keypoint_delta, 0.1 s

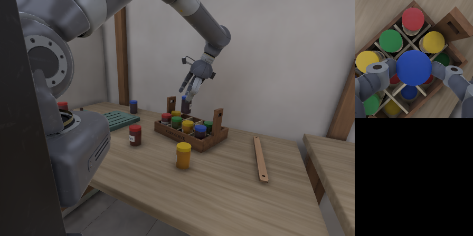R 60 174 819, -39 92 4, -2 -5 100, 43, tips 0 -35 175, 30 95 176, 0 32 178, -30 94 176. Base. Camera 364, 2 33 94, 100 -5 0

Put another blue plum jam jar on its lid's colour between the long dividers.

R501504501501501517502501488t500525492i500500500m500463485r500500500 B500500500
